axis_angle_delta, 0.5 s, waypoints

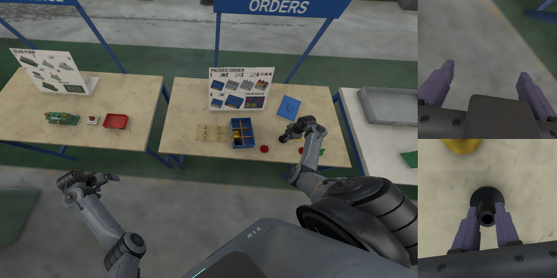R 246 -658 51, 0 0 -100, -88 47 0, 25. L 527 418 135, 0 0 -100, 0 -100 0, 94. Base. Camera 208 -28 925, 31 -18 -93, -51 -86 0

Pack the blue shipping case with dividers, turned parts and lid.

right position: 2.9 3.5 7.9; rotation: -0.70 -0.67 0.24 0.2; gripper: 0.0
left position: 0.0 0.0 0.0
base: 0.0 0.0 0.0
